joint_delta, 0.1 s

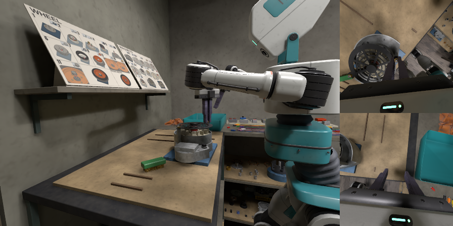R joints 115 76 -86 122 -84 93 -141, 428 -320 1064, 38 5 -93, 14 -99 0, 60. L joints 101 6 -82 89 -79 100 -133, 405 -34 1010, 0 1 -100, -59 -81 0, 12. Torso joints 330. Base. Camera 154 806 1153, 50 -86 -11, -87 -50 -3

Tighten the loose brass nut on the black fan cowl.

L494501508505491503379488 B500500500
